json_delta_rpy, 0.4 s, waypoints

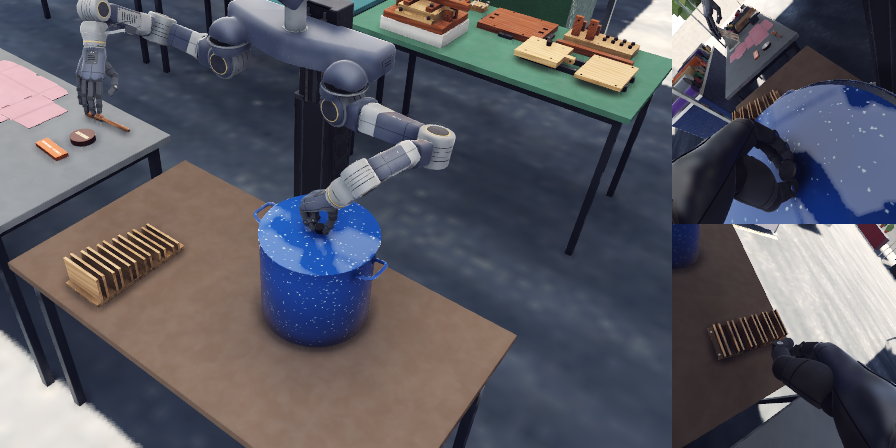R 401 -401 402, -12 -8 -99, 81 56 -14, 19, tips 51 87 76, 21 120 117, 4 123 122, -13 124 115, -30 109 99. L 391 374 321, 0 1 -100, 1 100 1, 18, tips 15 -30 124, 24 -65 125, 6 -63 125, -10 -43 56, -22 -42 51. Base. Camera 1377 1083 1345, -64 -43 -64, -59 81 5

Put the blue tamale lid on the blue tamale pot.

{"right": {"position": {"x": 0.1, "y": -0.8, "z": -0.7}, "rotation": {"roll": 0.1, "pitch": 0.0, "yaw": 0.0}, "thumb": {"thumb_x": 0.1, "thumb_y": -0.4, "thumb_z": -0.8}, "index": {"index_x": 0.1, "index_y": 0.0, "index_z": 0.0}, "ring": {"ring_x": -0.1, "ring_y": 0.0, "ring_z": 0.0}, "little": {"little_x": 0.0, "little_y": 0.0, "little_z": 0.1}}, "left": {"position": {"x": -0.8, "y": 0.6, "z": -3.7}, "rotation": {"roll": 0.0, "pitch": 0.1, "yaw": 0.0}, "grip": 0.03, "thumb": {"thumb_x": 1.1, "thumb_y": -14.4, "thumb_z": -4.2}, "index": {"index_x": -1.3, "index_y": 9.7, "index_z": -2.8}, "middle": {"middle_x": -0.1, "middle_y": 6.6, "middle_z": -2.8}, "ring": {"ring_x": -0.1, "ring_y": -0.3, "ring_z": -0.2}, "little": {"little_x": 0.4, "little_y": 0.0, "little_z": 0.0}}}
